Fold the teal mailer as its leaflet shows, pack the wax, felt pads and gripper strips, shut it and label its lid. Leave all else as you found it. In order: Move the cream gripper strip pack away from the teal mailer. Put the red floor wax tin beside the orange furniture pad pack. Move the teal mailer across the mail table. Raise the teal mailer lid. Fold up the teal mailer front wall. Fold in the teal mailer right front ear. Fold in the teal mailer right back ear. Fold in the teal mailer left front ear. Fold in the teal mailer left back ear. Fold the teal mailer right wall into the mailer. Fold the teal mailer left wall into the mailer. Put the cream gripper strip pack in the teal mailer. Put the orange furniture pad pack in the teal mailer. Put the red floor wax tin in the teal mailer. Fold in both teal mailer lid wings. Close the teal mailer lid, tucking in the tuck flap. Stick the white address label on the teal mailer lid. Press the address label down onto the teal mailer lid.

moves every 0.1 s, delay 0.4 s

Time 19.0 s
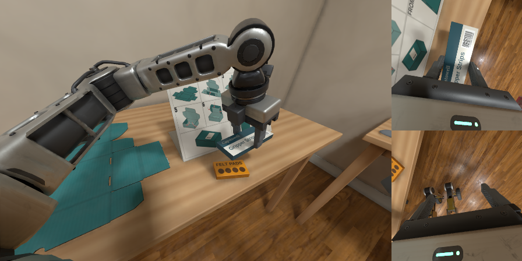C535 R586544270503600508594500467110e628512213 L543558319525596516554499416057e460526320 E520535

L539527519501504499500
L532528516501503499500
L521531511
L510532506
L504524502
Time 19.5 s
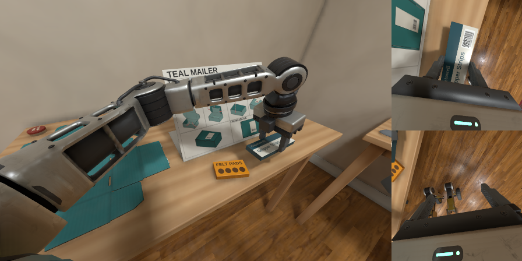C535 R586544270503600508594500467110e628512213 L567572330526595514548500412057e482532315 E520535

L501513501500500500521
hold
L500506500500500500500
hold
hold
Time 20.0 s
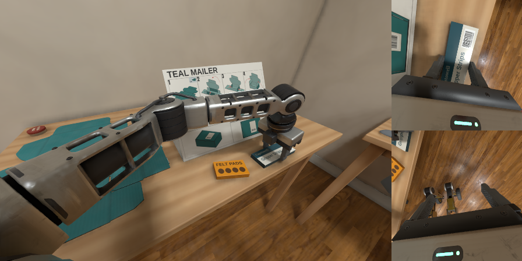C535 R586544270503600508594500467110e628512213 L573584334527595514546500411057e487538313 E520535

hold
L498478499
L494458497500500500504
L486454494500499500500
L478463491500497500500e478480509
